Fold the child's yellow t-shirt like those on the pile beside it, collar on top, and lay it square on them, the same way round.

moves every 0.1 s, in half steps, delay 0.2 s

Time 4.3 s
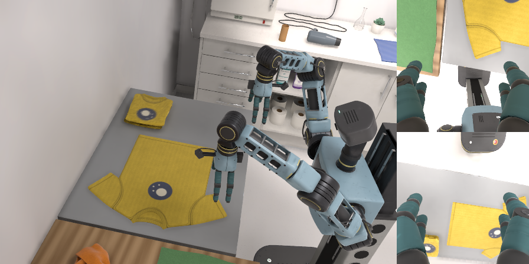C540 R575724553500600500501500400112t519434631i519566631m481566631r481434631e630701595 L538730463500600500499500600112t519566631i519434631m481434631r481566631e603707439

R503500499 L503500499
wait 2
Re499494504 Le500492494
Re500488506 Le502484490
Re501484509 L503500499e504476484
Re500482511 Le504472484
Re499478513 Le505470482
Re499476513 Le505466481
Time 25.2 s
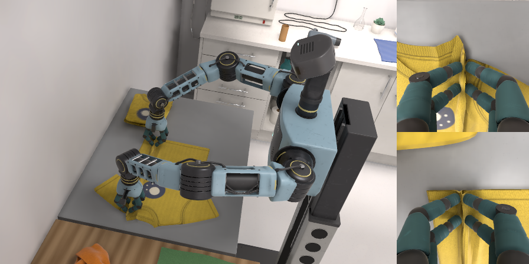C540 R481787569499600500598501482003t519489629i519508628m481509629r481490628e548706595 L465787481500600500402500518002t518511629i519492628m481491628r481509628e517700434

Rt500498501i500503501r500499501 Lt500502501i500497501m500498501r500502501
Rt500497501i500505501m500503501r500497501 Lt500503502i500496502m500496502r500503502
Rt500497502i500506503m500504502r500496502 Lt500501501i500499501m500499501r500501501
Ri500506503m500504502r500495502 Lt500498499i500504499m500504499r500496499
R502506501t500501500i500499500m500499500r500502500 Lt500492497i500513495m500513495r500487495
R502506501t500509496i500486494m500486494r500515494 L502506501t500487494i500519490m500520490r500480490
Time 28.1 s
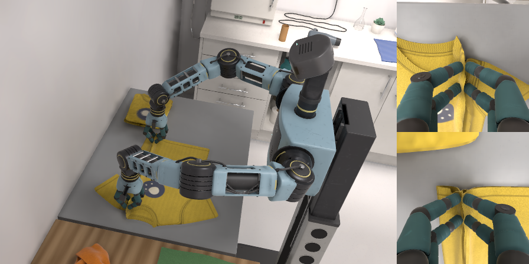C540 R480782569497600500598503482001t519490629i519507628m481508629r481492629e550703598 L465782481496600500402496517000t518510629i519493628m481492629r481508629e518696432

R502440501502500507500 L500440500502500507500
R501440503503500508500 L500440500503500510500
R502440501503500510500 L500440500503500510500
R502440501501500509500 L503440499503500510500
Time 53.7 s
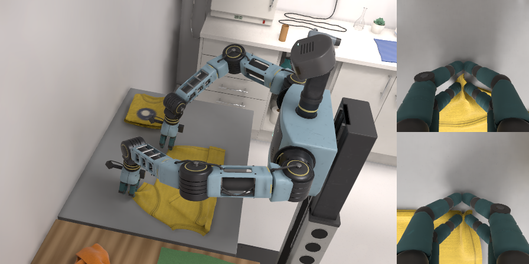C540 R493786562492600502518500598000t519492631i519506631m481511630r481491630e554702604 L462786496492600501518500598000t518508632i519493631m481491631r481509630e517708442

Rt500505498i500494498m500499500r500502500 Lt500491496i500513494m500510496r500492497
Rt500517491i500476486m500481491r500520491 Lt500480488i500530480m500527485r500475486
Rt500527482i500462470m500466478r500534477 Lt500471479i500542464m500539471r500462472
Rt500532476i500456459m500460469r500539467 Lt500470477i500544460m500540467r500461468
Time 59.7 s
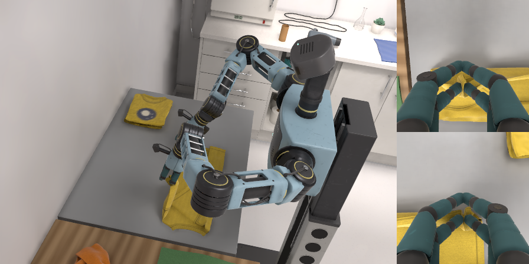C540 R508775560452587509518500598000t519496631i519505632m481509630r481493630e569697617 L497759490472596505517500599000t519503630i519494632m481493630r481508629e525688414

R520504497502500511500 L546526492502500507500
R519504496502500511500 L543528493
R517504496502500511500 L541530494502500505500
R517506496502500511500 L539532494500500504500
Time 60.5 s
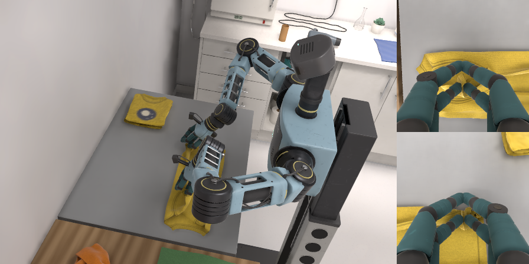C540 R513777559440579511517500598000t519496631i519505632m481509630r481493630e570701618 L511768488465594506517500599000t519503630i519494632m481493630r481508629e525692412

R514510497503500510500 L530534494500500504500
R514510497501500509500 L530532494500500504500
R512510496501500509500e488498493 L530530494500500504500
R513510494501500509500e475480486 L528528494500500504500
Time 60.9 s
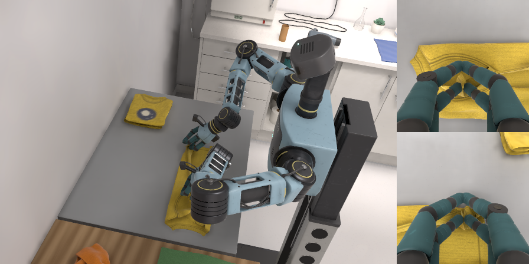C540 R515778558435575512518500598000t519496631i519505632m481509630r481493630e570703618 L516774487462592507517499599000t519503630i519494632m481493630r481508629e524695413

R512510490e450450464 L526526495500500504500
R510508495500500504500e439422447 L521522495500500504500
R508506501503500503500m500460468e442422444 L517518496
R504502506503502503500e460444454 L512512496501500503500
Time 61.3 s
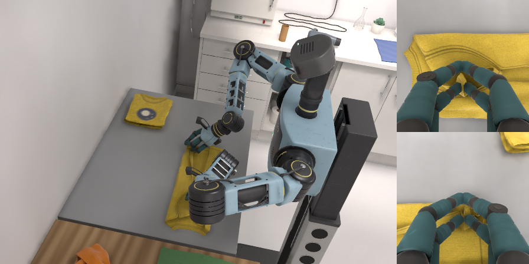C540 R517780558432572512517501598000t519496631i519505632m481509630r481493630e567701616 L520779486460591507517500599000t519503630i519494632m481493630r481508629e523698415

Re477470472 L509506499
R504500501
hold
hold
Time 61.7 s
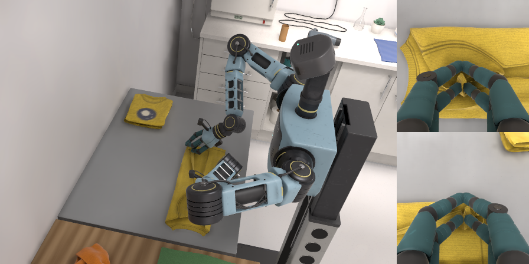C540 R518781558430571512517500598000t519496631i519505632m481509630r481493630e559691608 L522782486458591508517500599000t519503630i519494632m481493630r481508629e522700416

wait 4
R502500501
hold
hold
R502498501t500527481i500459464m500463472r500536472 L503498499t500474482i500540466m500537472r500464473
R502494501t500514491i500475482m500476487r500522487 L503496499t500487491i500525482m500523486r500477487
R502494501500498500500t500496499i500500496m500497499r500501499 Lt500504499i500501496m500502499r500498499
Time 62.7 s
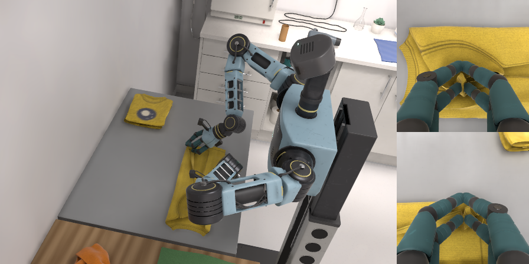C540 R518781558430571513518500598000t519496631i519505632m481509630r481493630e559691607 L523782486458590508517500599000t519503630i519494632m481493630r481508629e522700416

Rt500490500i500509498m500505501r500493501 L503496499t500510501i500492499m500493501r500506502
Rm500505501r500492501 Lt500509501m500492501r500507502
Ri500507501m500506502r500492502 Li500493501m500492501r500507502
Ri500504501m500503501r500496501 Lm500497501r500504501
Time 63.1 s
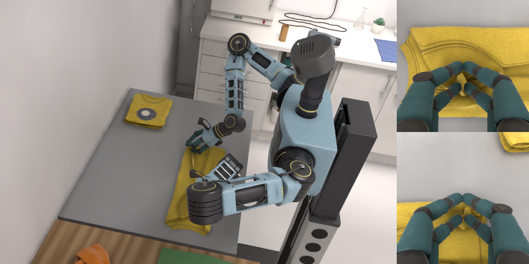C540 R518780558430571512517500599002t519490630i519508630m481511630r481491630e559690608 L523781486458590508517500599002t519509630i519492630m481490630r481510630e522700416

Rt500498500i500504500m500503500r500497500 Lt500503500i500496500m500498500r500503500
R502500501i500503500 L503500499499500497500
R505500504499500497500t500496500i500504500m500503500r500497500e511504511 L504500500t500504500i500496500m500497500r500503500
R507500505e514506514 L506498500500500496500
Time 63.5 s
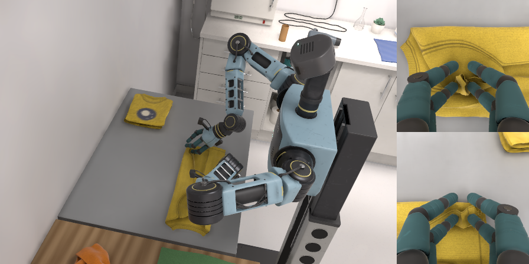C540 R518780558430571512517500599013t519485631i519514631m481515631r481485631e559690608 L523781486458591508517500599013t519515631i519486631m481485631r481515631e522700416

R507498505t500496500i500504500m500504500r500496500e515506517 L507498498500500496500t500504500i500496500m500496500r500504500
R507498505499500497500e514506514 L507498498498500495500
R507498505t500496500i500504500m500504500r500496500e515506517 L507500498498500495500t500504500i500496500m500496500r500504500
R507500505500500496500m500503500r500497500e517510517 L507500498498500495500
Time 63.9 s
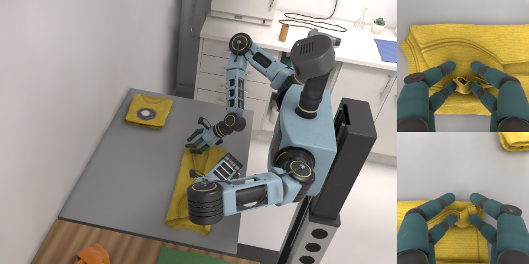C540 R519780559431572512517500599021t519481631i519518631m481518631r481482631e561691610 L523781486460592507517500599021t519519631i519482631m481482631r481519631e523700416

R507500505t500496500i500505500m500504500r500496500e518510520 L507500498500500496500t500504500i500496500m500495500r500504500
R507500505500500496500e519512518 L507498498500500496500
R507498505t500496500i500505500m500504500r500495500e521514519 L507498498500500496500t500504500i500495500m500495500r500504500
R507498505499500497500i500503500e520512516 L507498498500500494500m500497500
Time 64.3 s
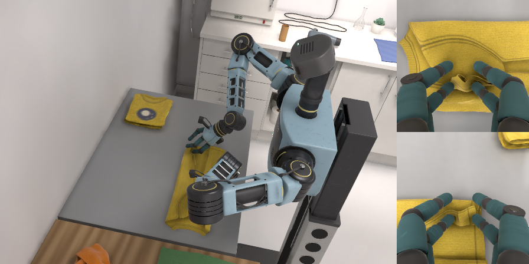C540 R519781560433573512517500599029t519477631i519522631m481522631r481478631e564693612 L524781485463593506517500599029t519523631i519478631m481478631r481522631e522699416

R507496505499500497500e523512519 L507498498500500494500
R504492506498500493500r500499500e525506518 L507494498499500491500i500499500
R504486506499500491500m500501500e524498516 L505488498497500490500
R503482503499500491500e524498516 L503482499498500489500
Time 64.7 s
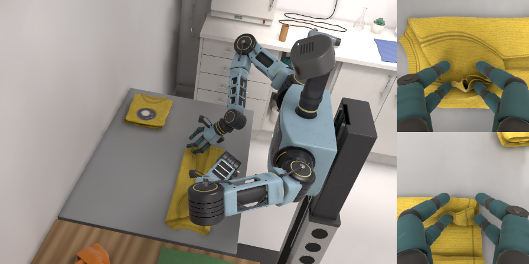C540 R520780561434575511517500599036t519474631i519526631m481525631r481474631e567695615 L525781485466594506517500599036t519526631i519474631m481474631r481525632e523699415

R502478501499500491500e521496512 L502478501497500490500
R500478500497500490500e523498513 L502478501497500490500
R500478500497500490500e520498510 L502480501499500491500
R500478500497500490500e518496509 L500480500499500491500
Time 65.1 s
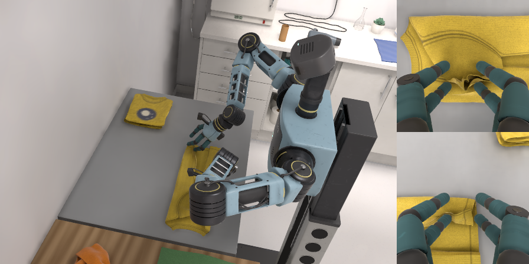C540 R521778561439578511517500599036t519474631i519526631m481526631r481474631e571695618 L526778485472596505517500599036t519526631i519474631m481474631r481526632e524697414

R501478498498500493500e514498508 L501480498499500491500
Re507500503 L501486498
hold
hold
